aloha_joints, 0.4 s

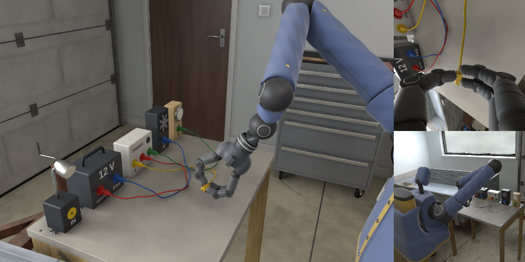R joints 128 25 -115 140 -60 -19 17, 617 -5 82, 53 21 -82, -83 -2 -55, 5, tips 0 -17 159, 15 10 159, -15 13 160. Torso joints 473. Base. Camera 254 780 667, 41 -81 -42, -89 -46 2
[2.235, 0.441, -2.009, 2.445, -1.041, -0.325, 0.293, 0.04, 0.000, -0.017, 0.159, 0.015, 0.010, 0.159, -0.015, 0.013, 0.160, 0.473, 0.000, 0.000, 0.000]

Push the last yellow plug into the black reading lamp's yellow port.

[2.149, 0.345, -1.960, 2.326, -0.973, -0.431, 0.786, 0.00, 0.000, 0.004, 0.145, 0.015, -0.004, 0.151, -0.015, -0.007, 0.149, 0.474, 0.000, 0.000, 0.000]
